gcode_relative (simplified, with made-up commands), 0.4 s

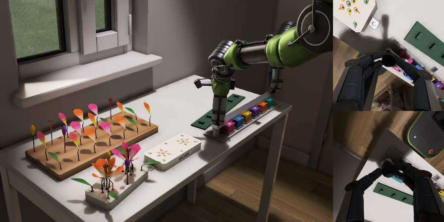R 388 -315 77, 0 0 -100, -65 76 0, 24, tips 0 -21 145, 12 20 146, -12 19 146. L 388 76 77, 0 0 -100, 55 -83 0, 26, tips 0 23 146, 12 -21 146, -12 -19 147. Base. Camera -185 1027 608, 58 -70 -43, -76 -65 4

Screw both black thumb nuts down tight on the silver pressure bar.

T1 G91 G1 X-0.5 Y-1.1 Z-0.5 A0.0 B0.1 C-46.8 S5.9
T1 M100 (thumb) 0.0 10.5 -5.1
T1 M100 (index) 0.0 -9.1 -3.2
T1 M100 (middle) 0.0 -8.8 -2.4
T2 G91 G1 X-0.1 Y0.4 Z-0.9 A0.2 B-0.2 C-47.4 S6.0
T2 M100 (thumb) 0.0 -18.5 -9.4
T2 M100 (index) 0.0 15.3 -6.1
T2 M100 (middle) 0.0 15.7 -6.4
